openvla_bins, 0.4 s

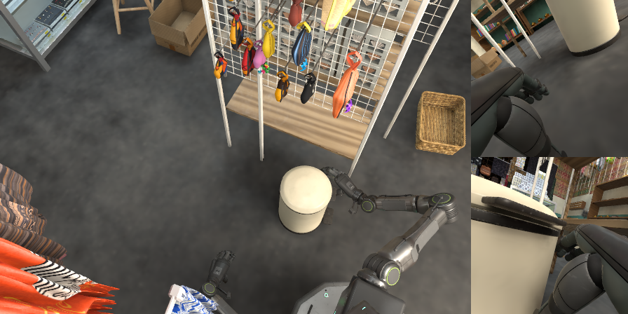R 453 139 2061, -62 5 78, -37 -90 -24, 114, tips 16 -13 147, 25 124 148, 5 125 149, -15 125 145, -33 123 122. L -33 567 2067, 24 23 94, -27 95 -17, 114, tips 18 13 147, 25 -124 148, 5 -125 149, -15 -125 145, -33 -123 122. Camera 2194, -7 -45 -89

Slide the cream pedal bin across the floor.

102 149 120 110 88 130 255 130 128 128 128 128 128 128 128 128 128 128 128 128 128 128 128 128 128 128 128 128 255 128 128 128 128 128 128 128 128 128 128 128 128 128 128 128
